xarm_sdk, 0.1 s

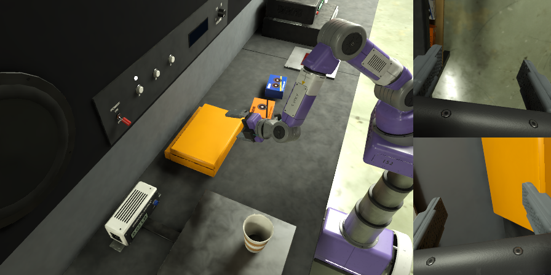R 249 -647 1105, -26 -85 -46, 1 47 -88, 94. L 362 -34 1284, 0 0 -100, 0 100 0, 94. Camera 992 -380 1873, -61 -32 -73, -45 89 -2
right.set_servo_cartesian([248.9, -646.9, 1105.3, -117.5, -6.8, 166.5])
right.set_gripper_position(850)
left.set_servo_cartesian([361.7, -34.1, 1283.6, 180.0, 0.0, -180.0])
left.set_gripper_position(850)

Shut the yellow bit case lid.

right.set_servo_cartesian([250.0, -644.1, 1118.3, -117.5, -6.9, 166.3])
left.set_servo_cartesian([361.8, -34.4, 1283.7, 180.0, 0.0, -180.0])
